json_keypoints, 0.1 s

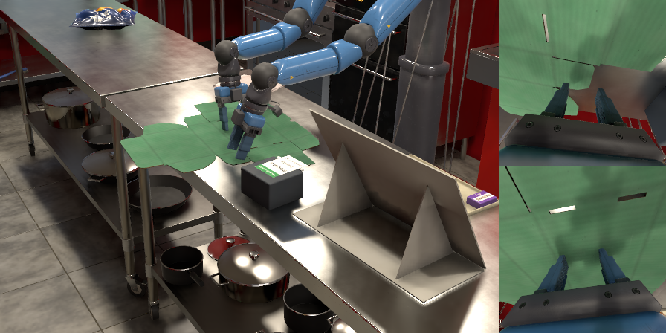R 629 -38 988, 2 26 -97, -100 8 0, 59. L 742 170 1010, 33 -11 -94, 14 99 -7, 50. Base. Camera 1586 1641 1801, -46 -77 -44, -86 52 0
{"right": {"points": [626.0, -68.8, 1103.6, 668.2, -40.9, 987.9, 589.5, -34.4, 987.7]}, "left": {"points": [702.1, 183.7, 1121.9, 747.2, 204.7, 1007.2, 737.4, 135.5, 1012.1]}, "base": [0.0, 0.0, 0.000]}

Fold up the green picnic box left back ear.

{"right": {"points": [623.6, -68.7, 1085.5, 665.6, -40.6, 969.5, 585.8, -34.4, 969.7]}, "left": {"points": [702.4, 179.3, 1102.7, 747.1, 200.2, 987.9, 737.2, 131.1, 992.8]}, "base": [0.2, -0.1, 0.000]}
